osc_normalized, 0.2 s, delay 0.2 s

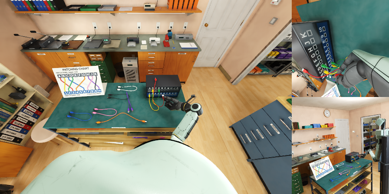R 613 149 1015, 10 99 12, 9 11 -99, 0, tips 19 44 148, 22 70 151, 8 54 76, -13 52 67. Base. Head 30 52. Camera 95 37 1676, 53 31 -79, 50 -87 0

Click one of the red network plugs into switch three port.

[0.053, 0.034, -0.201, -0.079, 0.156, -0.094, 1.00, 0.000, 0.000, 0.000, 0.000, 0.000, 0.000, 0.000, 0.000, 0.000, 0.000, 0.000, 0.000, 0.000, 0.000, 0.000, 0.000, 0.000]
